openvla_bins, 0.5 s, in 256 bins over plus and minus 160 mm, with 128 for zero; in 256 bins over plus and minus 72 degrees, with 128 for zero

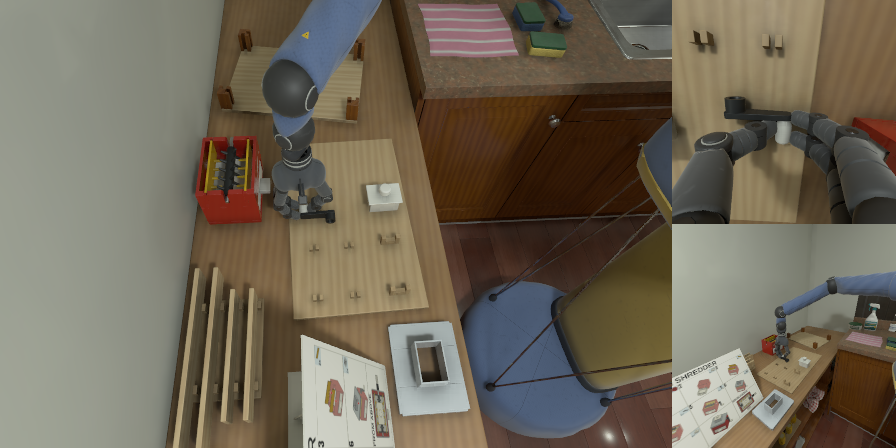R -78 -38 962, -1 50 86, -100 8 -5, 14, tips 0 -19 175, 15 17 177, -15 18 177. Base. Camera 843, 2 -51 -86

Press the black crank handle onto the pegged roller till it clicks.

132 97 84 127 120 133 0 128 128 128 128 128 128 128 128 128 128 128 128
